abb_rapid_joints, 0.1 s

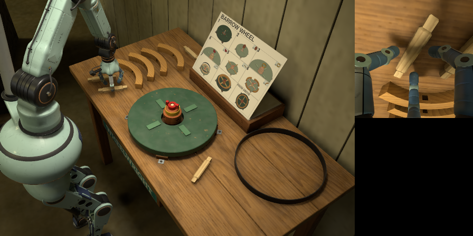R joints -29 33 123 -9 19 -30, 337 197 38, -1 0 -100, 38 92 0, 54, tips 0 -35 147, 30 17 146, -30 18 147. Torso joints 292. Base. Camera -123 -1095 1207, 37 58 -73, 84 -54 0
MoveAbsJ [-28.6,33.1,122.7,-9.5,18.8,-30.2], vmax, fine, tool0;
g_MoveTo 53.9;
Set_thumb [0.0,-34.9,146.8];
Set_index [29.9,17.3,146.3];
Set_middle [-30.5,17.8,146.6];
Set_torso [291.5];
Set_base [0.0,0.0,0.0];

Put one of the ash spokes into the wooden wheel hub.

MoveAbsJ [-28.4,35.9,122.2,-10.9,16.3,-28.9], vmax, fine, tool0;
g_MoveTo 53.4;
Set_thumb [0.0,-35.0,146.7];
Set_index [30.0,17.4,146.3];
Set_middle [-31.1,17.4,146.7];
